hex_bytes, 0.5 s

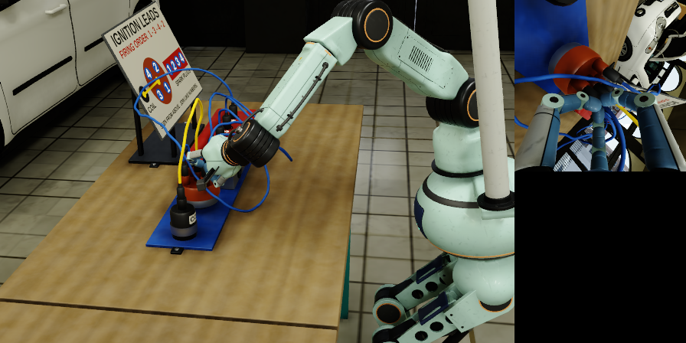R -143 641 1440, -49 49 72, -29 -87 39, 2, tips 0 -7 129, 10 2 135, -9 2 135. Base. Camera 770, -1 42 91, 100 3 0

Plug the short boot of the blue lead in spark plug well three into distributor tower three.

8008117F78008008009F38006938529AA8F688A6548FA88A800800800
